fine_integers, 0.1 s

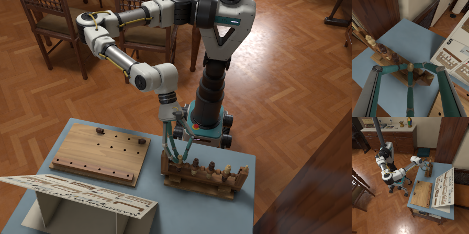R 648 -91 929, 54 32 -78, 15 -95 -29, 17, tips 0 -15 199, 14 7 200, -12 7 199. Base. Camera 1143 -52 1758, -63 -8 -77, -18 98 5
64845,-9112,92860,-26943,-845,-8277,1727,0,-1540,19915,1428,706,19953,-1206,667,19924,0,0,0

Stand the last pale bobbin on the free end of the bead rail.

64883,-9165,92837,-26955,-844,-8260,1841,0,-1647,19915,1533,756,19954,-1304,716,19920,-19,-9,-3
